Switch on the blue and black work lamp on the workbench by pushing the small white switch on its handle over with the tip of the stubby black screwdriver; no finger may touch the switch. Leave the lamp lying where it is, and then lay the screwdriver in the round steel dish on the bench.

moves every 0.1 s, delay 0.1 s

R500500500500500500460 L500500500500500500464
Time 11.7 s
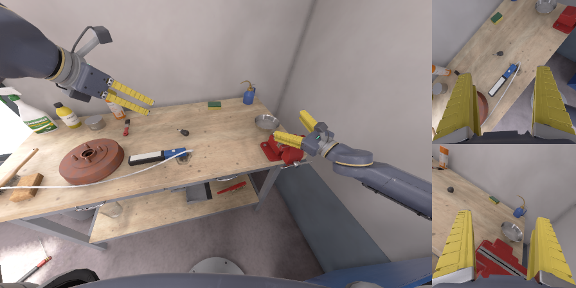C546 R570592369450507587579463548110e660588256 L438553349527573562584513448110e345546297

R492499503500500500460 L498503502500501500500
R480497507499500500460 L495509506499502500500
R467495512498499499500 L492515510499504500500
R457494516497499499500 L490520512498508500500
R452494517495498498460 L489523512497511500500
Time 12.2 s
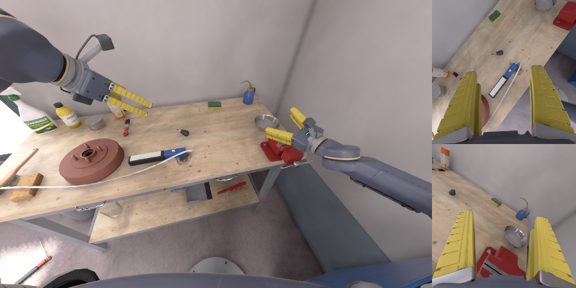C546 R560591373450509586579463550102e657591264 L436558352530574560582512444090e343549294

R450495517493498497466 L488524512497512500500
R451496517491498497500e471499554 L490525510498512499500
R451497517490497497500 L490525510498513499500
R451497517490497497500 L491526509497513499500
R451498517489497496500 L492526508497513499500
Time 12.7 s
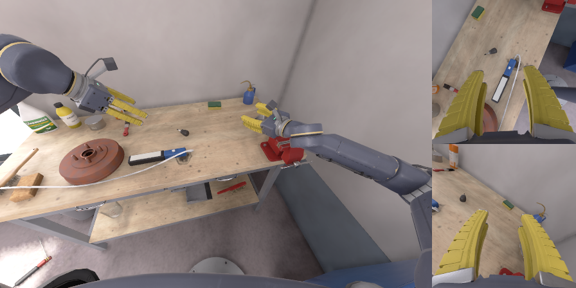C546 R533588382447524581575468558063e642592294 L430571358543577547566508425075e339557285

R451500517488497496500 L492526508498513499500
R451501517488496496500 L493526508499512499500
R451502517487496496500e457480542 L494527507499511498500
R451504516487497495500e454479539 L494527506499511498500
R451506516487497495500e452477536 L494528506499511498500
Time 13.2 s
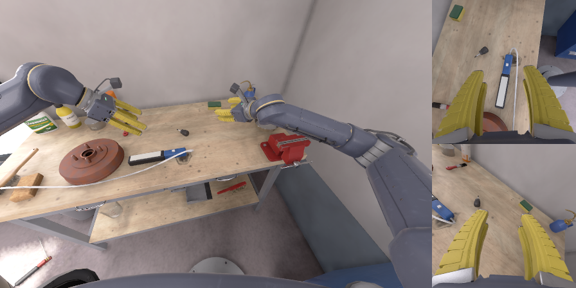C546 R505589392444545570568477569063e620582320 L426586362555577532547504412075e337563282

R452508517486497495500e451477532 L496528506499510498500
R453511517486497495500e449480528 L497528505499508498500
R454514516487497495500e448483523 L498528505500508498500
R455518515487497495500e447488519 L499528504500507499500
R457523515488498495500 L499528504499506499500
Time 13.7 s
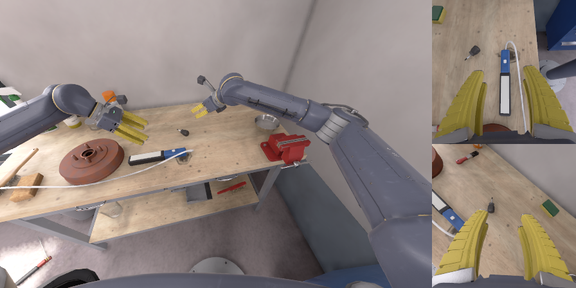C546 R479595401446566552562490578063e592571337 L424602365563575521530501405075e339569283

R461529515489498495500 L499528503500505499500
R465535514491498496500 L501529503500503499500
R472538511494499498500 L502527503500502499500
R480539509496500499500 L502524502
R488534506498500499500 L502520501
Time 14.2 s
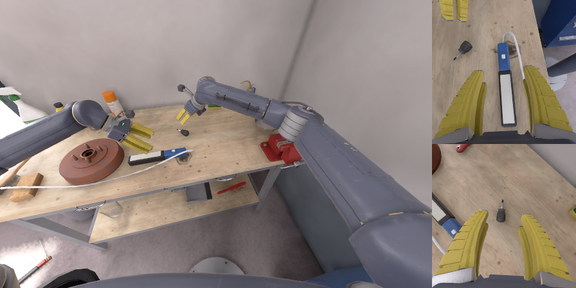C546 R459613408450578537559500581063e564572342 L425617367566574515523500403075e341575284

R494527504 L502515501
R498517502 L502509500
R500507501 L501503500
hold
hold
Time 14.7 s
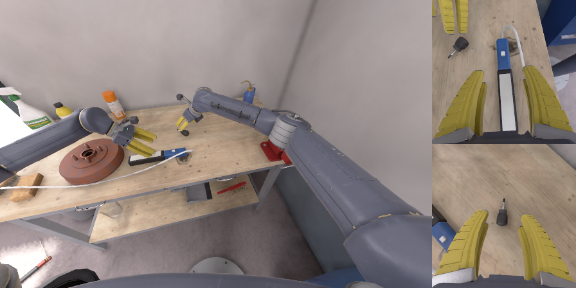C546 R456623410450579536559500581063e558578341 L425623367565574516523500403075e342578285

R499503501500500500489 L501502500500500500487
R495516504 L506515501
R491529507 L510529502
R490535508501501500500 L511534503
R491532506 L511531503
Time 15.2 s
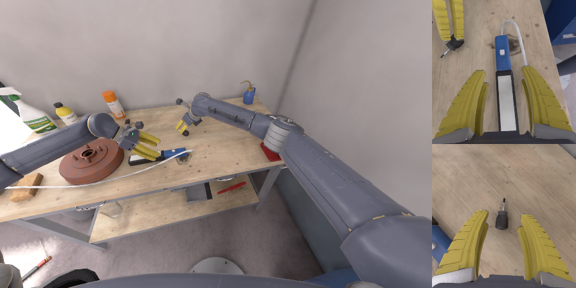C546 R454631412450579536559501581058e554582340 L428631368565574515523500403064e343581286

R493523505 L508523502500500501500
R495515503501500500460 L505514501500500501460
R498507502501500500460 L502507500500500500460
R499503500500500500460 L500503500500500500460
R500500500500500500465 L500500500500500500460
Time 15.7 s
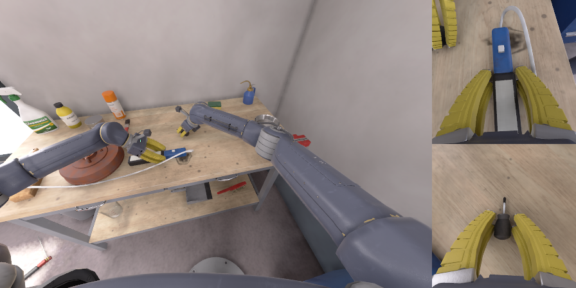C546 R451641414450579537559500581033e547588337 L432640369565574515523500403045e346587288

L500501500500500500490
L500501500500500500490
L500501500500500500490
L500501501500500500490
hold
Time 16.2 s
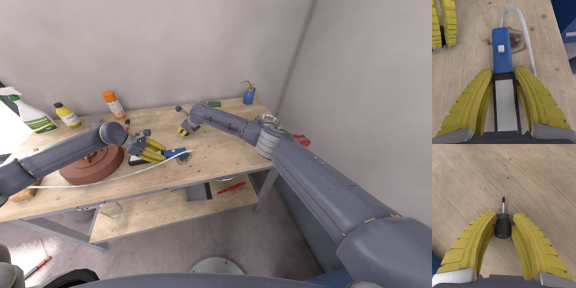C546 R451640414450579537559499581031e547588337 L431640369565574515523500403044e346587288

hold
L500501500
hold
hold
R499488499
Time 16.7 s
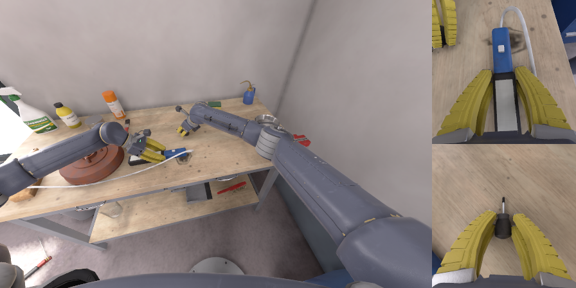C546 R451640414450579537559499581030e547588337 L431640369565574515523500403043e346587288

R500473498
R503459494500499498500
R506453488499497496500
R510454479499491492500
R513461473499485487500e513462508
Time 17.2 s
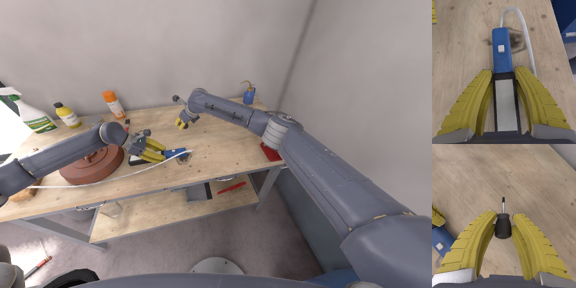C546 R453622410452581535556497583030e552579340 L431640369565574515523500403043e346587288

R514472469498480484500
R513482467497478483500
R513492467496476483500
R512499468495476484500
R510507468495476486500
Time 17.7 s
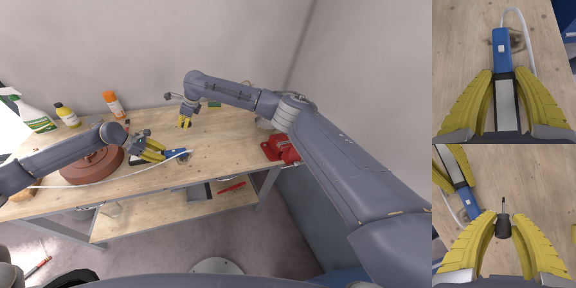C546 R460611392468593517518489598030e556563343 L431640369565574515523500403043e346587288

R508514467494477487500e487524497
R505521470495482490500e484544493
R500528476496488493500e486543492
R497526484498493496500e488532492
R495521492e491523494
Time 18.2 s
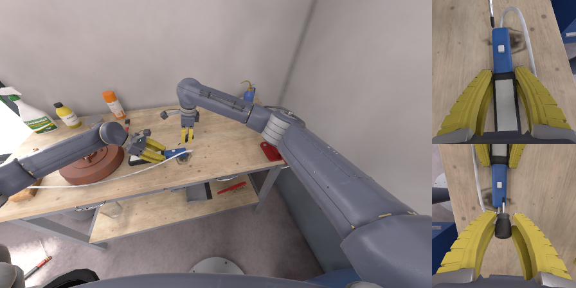C546 R463621377482598501484496599030e551576341 L431640369565574515523500403043e346587288

R496512497e495513496
hold
hold
R499501499
R497502498
R494502497
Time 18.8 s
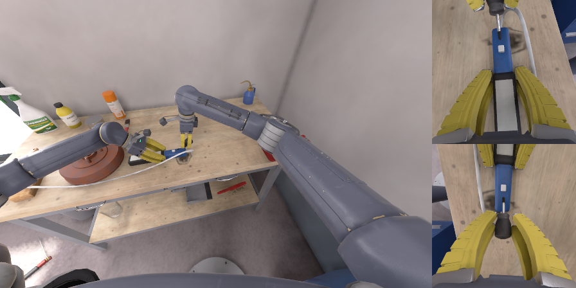C546 R461626376483599501483496599030e548582339 L431640369565574515523500403043e346587288

R491501498
R491500498
R492500498
R491500498
R491500498
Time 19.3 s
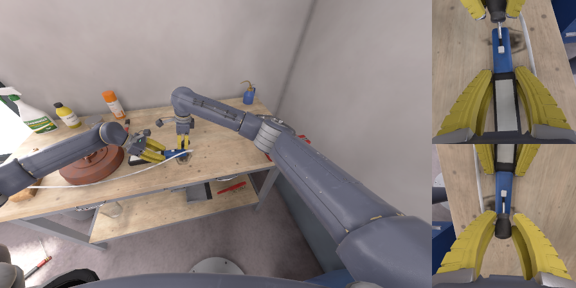C546 R457626375483599501483496599030e544582339 L431640369565574515523500403043e346587288

R494500498
R493499498
R494500498
hold
hold
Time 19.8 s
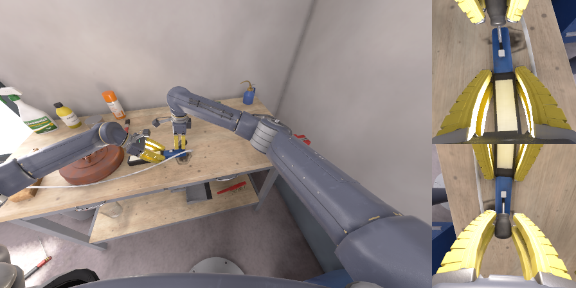C546 R455626374484599501483496598030e542581339 L431640369565574515523500403044e346587288

R502496500
R509490503 L503501500500500500527
R521485508
R531484513499501500500
R541485518499505500500
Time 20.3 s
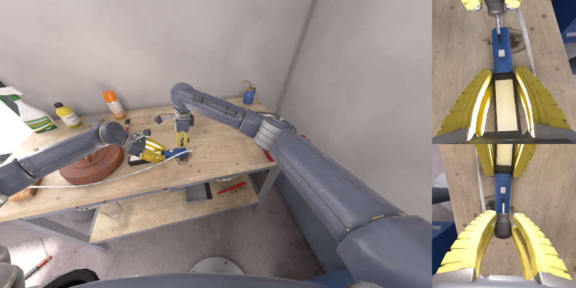C546 R459622376483599501483496598030e546580340 L431640369565574515523500403043e346587288

R547486521498510500500
R550489522497517500500
R550492523496523500500 L499498500
R548494522496526499500 L497491500
R545495521496528498500 L494481498
